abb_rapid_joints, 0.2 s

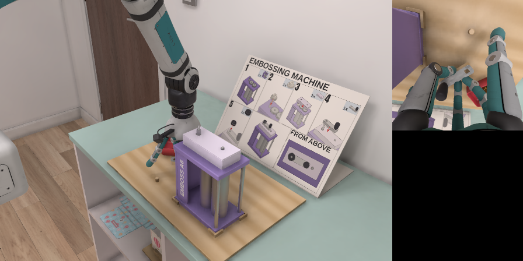R joints -11 66 83 0 31 -32, 630 111 53, 0 0 -100, 73 68 0, 19, tips 0 -18 146, 95 -31 143, 9 14 146, -9 15 146, -98 -32 141. Torso joints 858. Base. Camera 74 -512 653, 60 61 -52, 72 -69 1
MoveAbsJ [-11.0,65.9,83.3,-0.1,30.6,-32.0], vmax, fine, tool0;
g_MoveTo 19.1;
Set_thumb [0.0,-18.1,146.0];
Set_index [94.9,-30.8,143.3];
Set_middle [9.3,14.4,145.7];
Set_ring [-9.3,14.6,145.8];
Set_little [-98.0,-31.7,141.0];
Set_torso [857.6];
Set_base [0.0,0.0,0.0];

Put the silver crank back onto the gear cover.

MoveAbsJ [-10.9,65.7,83.4,-0.1,30.9,-32.0], vmax, fine, tool0;
g_MoveTo 4.4;
Set_thumb [0.0,-3.8,137.2];
Set_index [99.7,-32.1,139.7];
Set_middle [5.1,3.6,139.6];
Set_ring [-3.7,2.9,139.1];
Set_little [-95.9,-31.0,142.4];
